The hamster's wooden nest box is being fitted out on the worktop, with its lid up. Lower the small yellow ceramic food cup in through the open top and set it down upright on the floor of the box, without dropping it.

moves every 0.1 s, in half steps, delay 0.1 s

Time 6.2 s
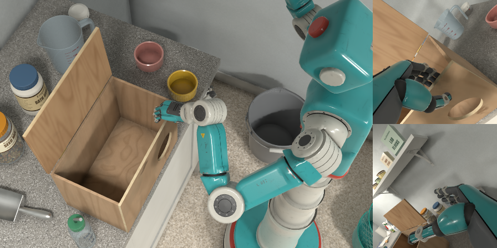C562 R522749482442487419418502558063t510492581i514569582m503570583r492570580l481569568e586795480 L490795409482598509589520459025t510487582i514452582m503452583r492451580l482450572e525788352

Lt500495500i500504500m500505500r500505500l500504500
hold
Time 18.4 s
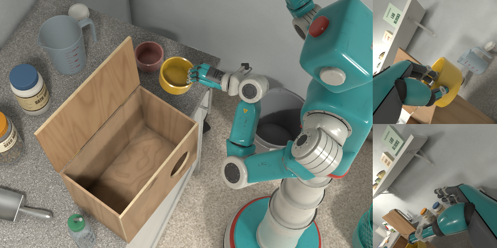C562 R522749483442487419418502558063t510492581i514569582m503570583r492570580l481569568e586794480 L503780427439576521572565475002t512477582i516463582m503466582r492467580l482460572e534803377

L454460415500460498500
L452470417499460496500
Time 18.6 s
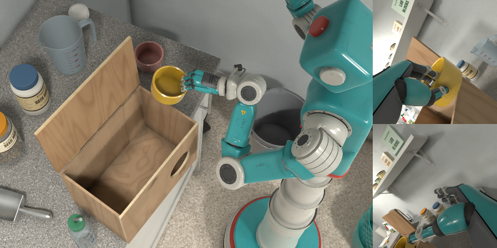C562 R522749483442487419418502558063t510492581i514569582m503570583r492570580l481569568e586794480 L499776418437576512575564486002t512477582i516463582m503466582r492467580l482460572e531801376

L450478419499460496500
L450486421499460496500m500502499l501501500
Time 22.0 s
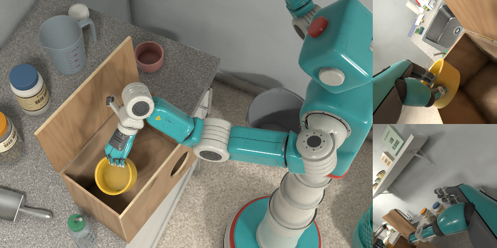C562 R522749482442487419418502558063t510492581i514569582m503570583r492570580l481569568e586795480 L462777375499600499557501582002t510476581i511462582m503466582r491467580l482460572e518772384

L504498499e511482542
Le511478538
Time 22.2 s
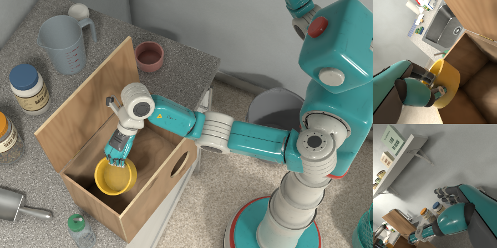C562 R522749482442487419418502558063t510492581i514569582m503570583r492570580l481569568e586795480 L462777375500600500557501582002t510476581i511462582m503466582r491467580l482460572e519770388

Le511474536
Le510470532
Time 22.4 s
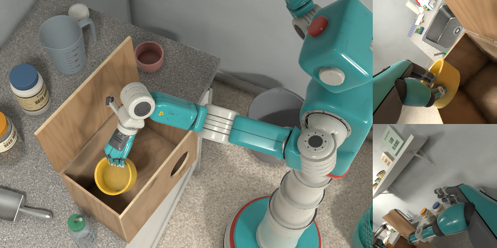C562 R522749482442487419418502558063t510492581i514569582m503570583r492570580l481569568e586795480 L462777375499600499557501582002t510476581i511462582m503466582r491467580l482460572e520768393

Le511466528
Li502513494e511464524
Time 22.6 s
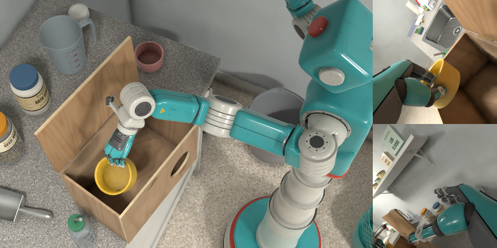C562 R522749482442487419418502558063t510492581i514569582m503570583r492570580l481569568e586795480 L462777375500600499557501582002t510476581i511462582m503466582r491467580l482460572e522765396

Le512462520
Re494498499 Le510460513
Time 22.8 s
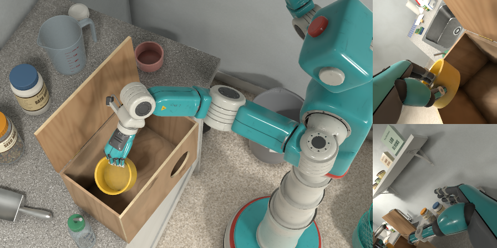C562 R522749482442487419418502558063t510492581i514569582m503570583r492570580l481569568e587794480 L462777375499600499557501582002t510476581i512462582m503466583r491466580l482459572e523761399

Le507458507
Lt498482492i501512495l499500500e508460503
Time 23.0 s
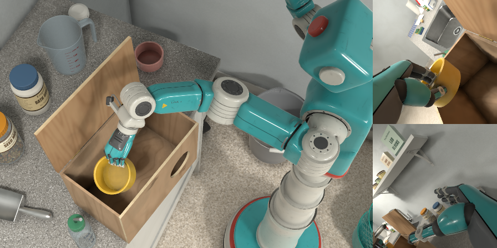C562 R522749482442487419418502558063t510492581i514569582m503570583r492570580l481569568e586795480 L462777375499600499557501582002t510476581i513462582m503466583r491466580l482459572e524757400

Le506462499
Le505462495
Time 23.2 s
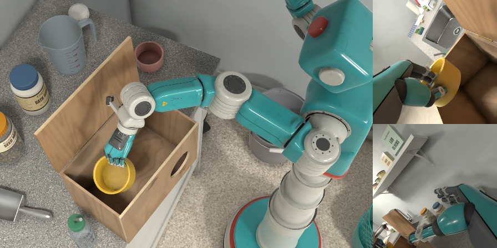C562 R522749483442487419418502558063t510492581i514569582m503570583r492570580l481569568e586795480 L462777375499600499557501582002t510477582i515463582m503466582r491466580l482458572e526752401

L506500497t499481491i498508497r501504498e501460490
Li498506498e502466488
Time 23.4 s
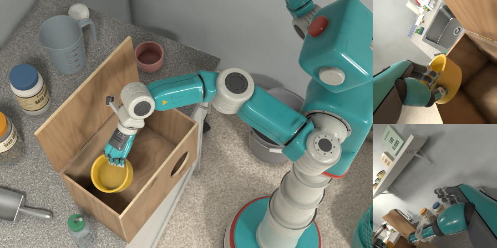C562 R522749483442487419418502558063t510492581i514569582m503570583r492570580l481569568e586795480 L462777375499600499557501582003t510477582i516464582m503466582r491466580l482458572e526748400

L504500497e500468482
Li499509496l499502500e498476482
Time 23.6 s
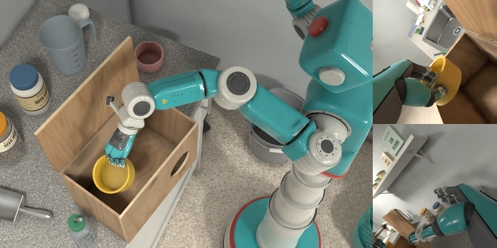C562 R522749483442487419418502558063t510492581i514569582m503570583r492570580l481569568e586795480 L463777375499600499557501582002t510476582i515462583m503466583r491466580l482458572e527744399

hold
hold
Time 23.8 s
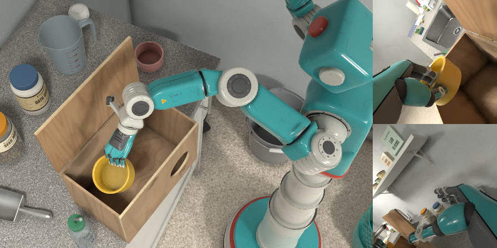C562 R522749482442487419418502558063t510492581i514569582m503570583r492570580l481569568e586795480 L462777375499600499557501582002t510476582i515463583m503466583r491466580l482458572e527742398

hold
L505518507502502496500e495506495
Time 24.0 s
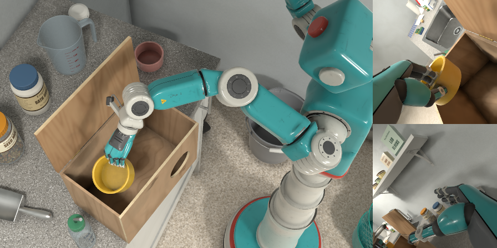C562 R522749482442487419418502558063t510492581i514569582m503570583r492570580l481569568e586795480 L462777375499600499557501582002t510476582i515462583m503466583r491466580l482459572e527742398

L508538515507504493500e493506495
L508558517511508491500e491510493
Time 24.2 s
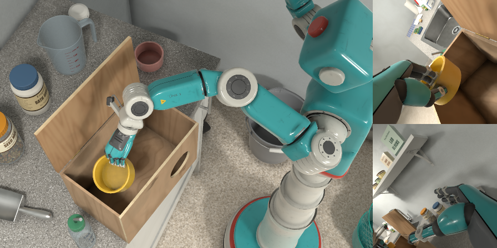C562 R522749483442487419418502558063t510492581i514569582m503570583r492570580l481569568e586795480 L463781377502600501558498581002t510476582i515463583m503466583r491466580l482459572e527742398

L504574515511510491500e486516486
L503586506509508493500e480524481
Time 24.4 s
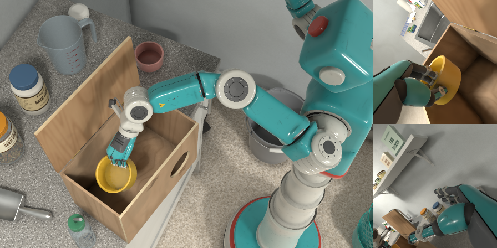C562 R522749483442487419418502558063t510492581i514569582m503570583r492570580l481569568e586795480 L463789379505600505561492579002t510476582i515462583m503466583r491466580l482459572e526743397

L502592498507506495500e477532479
L501594492502504498500t500482492i498510496l500503500e476542481
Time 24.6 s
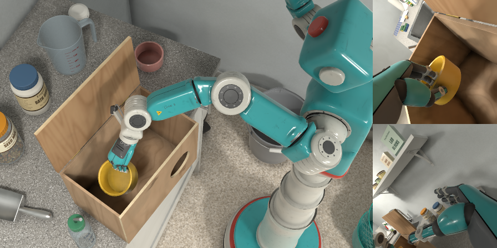C562 R522749483442487419418502558063t510492581i514569582m503570583r492570580l481569568e586795480 L463799380508599508563489577002t510476582i515463583m503466583r491466580l482459572e524746395

L503592490500500502500e481552489
L510588497498494504500e486562502
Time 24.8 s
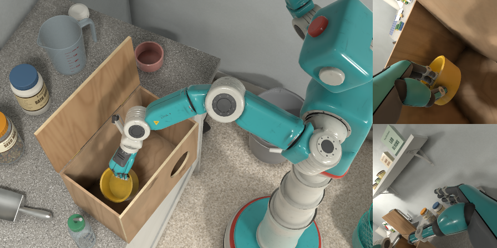C562 R522749482442487419418502558063t510492581i514569582m503570583r492570580l481569568e586795480 L463809379507599508563489577002t510476581i513462583m503466583r491466580l482459572e522751394

L517580506496492503500i500512495l500503499e496560512
L521568513498490504500
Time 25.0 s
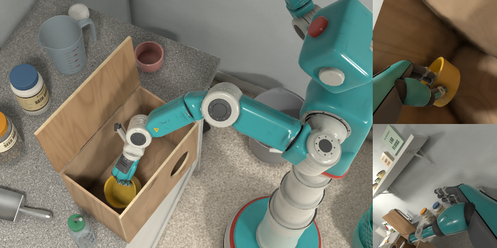C562 R522749482442487419418502558063t510492581i514569582m503570583r492570580l481569568e586794480 L464818379506600506561491579002t510476581i513462583m503466583r491466580l482460572e522756395

L522556517500490502500
L522544517502490498500
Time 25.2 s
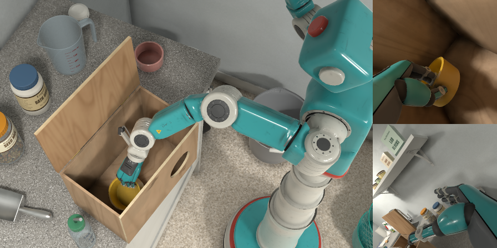C562 R522749483442487419418502558063t510492581i514569582m503570583r492570580l481569568e586794480 L466825381505600506558492581002t510476581i513462583m503466583r492467580l482461572e522761397

L518536516504492497500
L516530514507494495500r501502499l500501500
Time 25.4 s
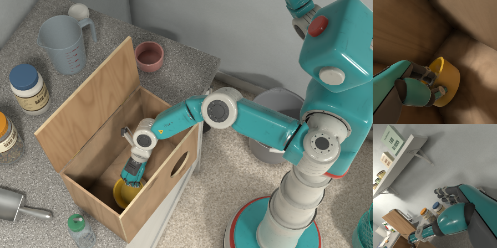C562 R522749483442487419418502558063t510492581i514569582m503570583r492570580l481569568e586794480 L467829384506600508555490583002t510476582i513463582m503466582r492467580l482461572e523764398

L515526512509494495500
L513524508511496493500e490516483
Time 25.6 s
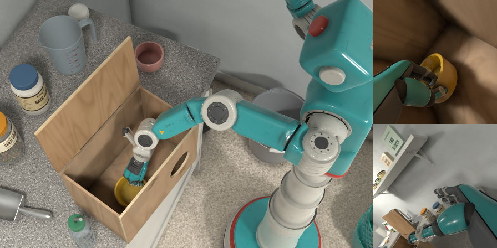C562 R523749483442487419418502558063t510492581i514569582m503570583r492570580l481569568e586794480 L469832385507599511553487584001t510476582i513464582m503466582r492467579l482462572e523766397

L511522507513498492500t499487494i500506497m500499500r500500501
L509518505513498492500i500505498
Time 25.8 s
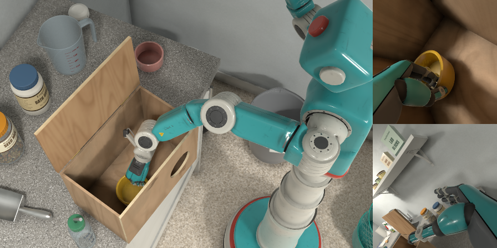C562 R522749483442487419418502558063t510492581i514569582m503570583r492570580l481569568e586795480 L470834387510598516552481584002t510477582i513464582m503466582r492467580l482462572e522767395

L507514505511500493500t499486494
L506506501509500495500t499484494i500507498m500501500r500502499
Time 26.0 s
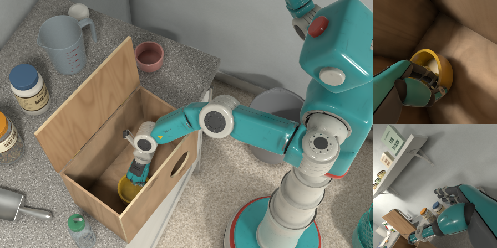C562 R522749482442487419418502558063t510492581i514569582m503570583r492570580l481569568e586795480 L470836387513597519551477583002t510476581i513463582m503465582r492466581l482462572e521768394

L506502501504500499500t499486495r500503498
Lt499485493i500509496m500503499r500504498
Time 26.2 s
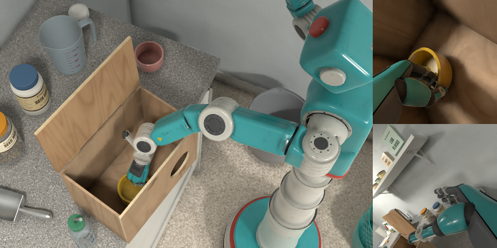C562 R523749482442487419418502558063t510492581i514569582m503570583r492570580l481569568e586795480 L470836387513597521550475583002t510476582i513463582m503465583r492466580l482462572e521768393

Lt500482492i500509496
Lt500481491i500510496
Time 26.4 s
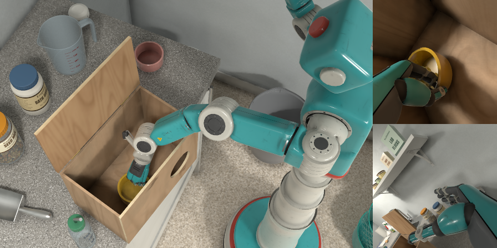C562 R522749482442487419418502558063t510492581i514569582m503570583r492570580l481569568e586795480 L470836388513597521551475583002t510477582i513463582m503466582r491467580l482462572e521768394

Lt500490497i500505499m500501500r501502499
Lt500499500i500500501m500499500r500499500
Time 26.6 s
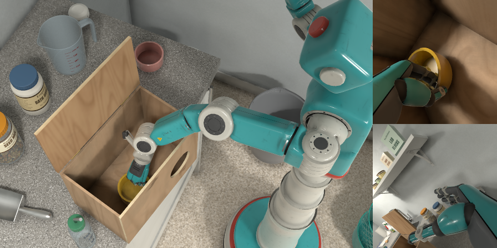C562 R522749482442487419418502558063t510492581i514569582m503570583r492570580l481569568e586795480 L470836388513597521551475583002t510477582i513463582m503466582r491467580l482462572e521768394

Lt500502500i500498500m500497500r500497500l500498500
Lt500504500i500495500m500495500r500495500l500495500
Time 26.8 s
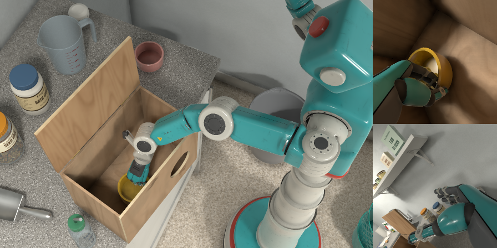C562 R522749482442487419418502558063t510492581i514569582m503570583r492570580l481569568e586795480 L470836388513597521551475583004t510478582i513462583m503465582r491466580l482462572e521768394

Lt500509499i500491499m500488500r500489500l500491500
Lt499508500i500490500r500492500
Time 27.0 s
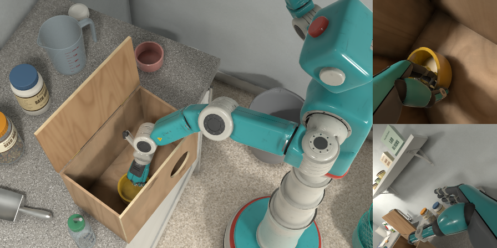C562 R522749483442487419418502558063t510492581i514569582m503570583r492570580l481569568e586795480 L470836388513597521551475583011t510481582i513459582m503460582r492462580l482457572e521768394

Lt500504500i501494500m500493500r500491500l500494500
hold
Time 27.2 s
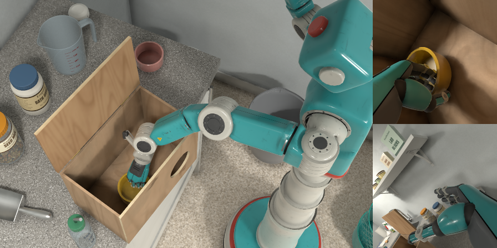C562 R522749483442487419418502558063t510492581i514569582m503570583r492570580l481569568e586795480 L470836388513597521551475583022t510486582i513453582m503454582r491456580l482453572e521768394

L504490497
L504476497
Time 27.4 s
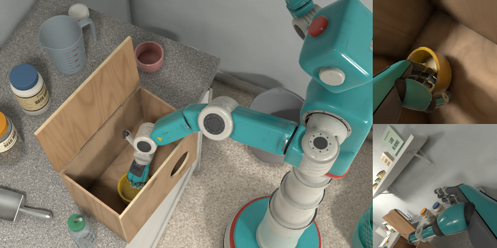C562 R522749483442487419418502558063t510492581i514569582m503570583r492570580l481569568e586795480 L470836388513597521551475583022t510485582i514453582m503453582r492453580l482452572e521767394

L501464492498500502500
L496456485494502503500
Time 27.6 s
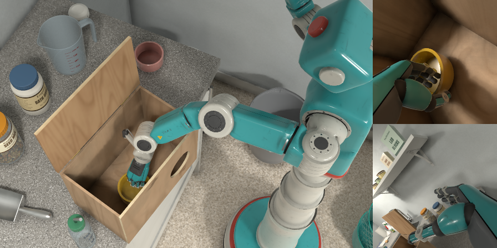C562 R522749482442487419418502558063t510492581i514569582m503570583r492570580l481569568e586795480 L470832387513597520551476583022t510485582i514453582m503453582r492453580l482451572e521764395

L491452479489506509500
L484448470482512512500
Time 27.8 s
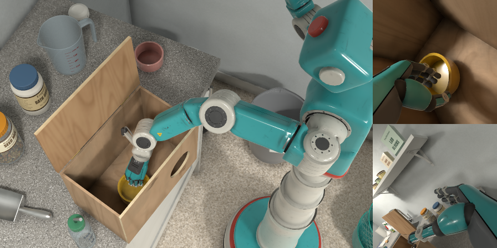C562 R522749483442487419418502558063t510492581i514569582m503570583r492570580l481569568e586795480 L469827385511598516553480583022t510485582i514453582m503453582r492453580l482451572e522761396

L478442465482516512500
L476432465491516507500
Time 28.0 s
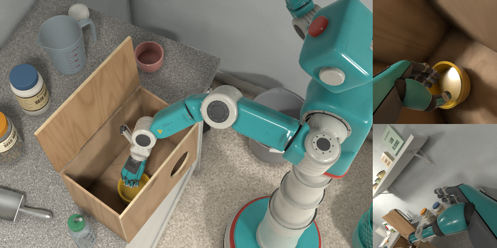C562 R522749483442487419418502558063t510492581i514569582m503570583r492570580l481569568e586795480 L466821382507599509558488581022t510485582i514453582m503453582r492453580l482451572e522758396

L481418473498512502500
L491404489502508498500
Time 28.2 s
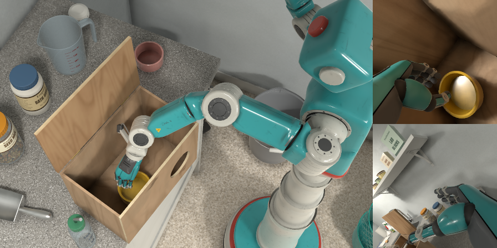C562 R522749483442487419418502558063t510492581i514569582m503570583r492570580l481569568e586795480 L463813379507599508562490578022t510485582i514453582m503453582r492453580l482451572e522753395

L500396500e507444489
L506392503500498502500
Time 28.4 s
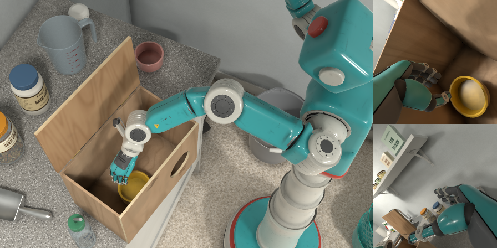C562 R522749482442487419418502558063t510492581i514569582m503570583r492570580l481569568e586795480 L463802379508599509563489577022t510485582i514453582m503453582r492453580l482451572e523746394

L507392495493492505500t500513500i500488500m500487500r500488500l500489500
L504396482489490509500t500523499i500480500m500478500r500481501l499482497
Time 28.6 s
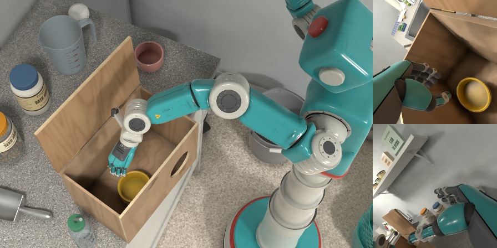C562 R522749482442487419418502558063t510492581i514569582m503570583r492570580l481569568e586795480 L463791379506600507561491579025t510487582i514451583m503451583r491451580l482449572e526741394

L501402476487490510500m500479500r500482501l500484496
L503410478489492507500r500488500
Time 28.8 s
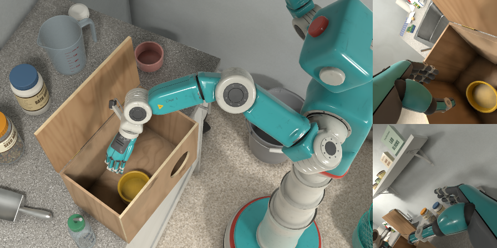C562 R522749483442487419418502558063t510492581i514569582m503570583r492570580l481569568e586795480 L463780377502600502559497581058t510503582i514436583m503435583r491436581l481436570e527738395

L504422486494496503500i500495499r500494499l500495498
L505438491l500498499
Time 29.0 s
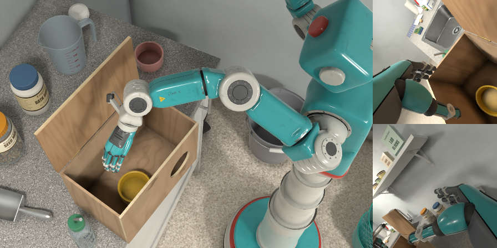C562 R522749483442487419418502558063t510492581i514569582m503570583r492570580l481569568e586795480 L463772376500600499557500582063t510507581i514433582m503431583r491432581l482433568e528736394

L505460495
L504482497l500499500
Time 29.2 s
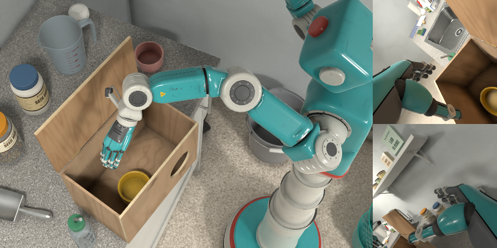C562 R522749482442487419418502558063t510492581i514569582m503570583r492570580l481569568e586795480 L463767375500600499557501582063t510508581i514431582m503431583r491430580l481432568e528735393

hold
hold
